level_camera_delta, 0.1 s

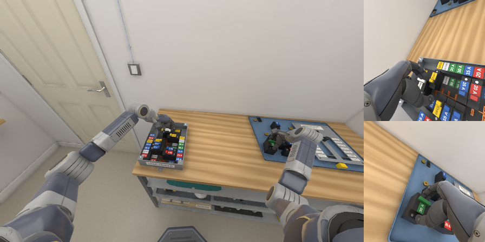R 556 603 446, 0 100 0, 34 0 94, 45, tips 15 16 125, 24 75 126, 6 76 126, -10 40 66, -21 39 59. L -93 534 486, 0 100 0, -74 0 -67, 53, tips 15 -13 125, 24 -80 126, 6 -81 126, -10 -41 66, -21 -39 59. Base. Head -3 43. Camera 672, 0 68 73, 100 0 0

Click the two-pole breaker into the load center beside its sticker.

R500502499500500500483t500505499i500499499m500500500r500500500l500500500 L454500489500472500499t500500500i500500500r500500499l500500500 B500500500
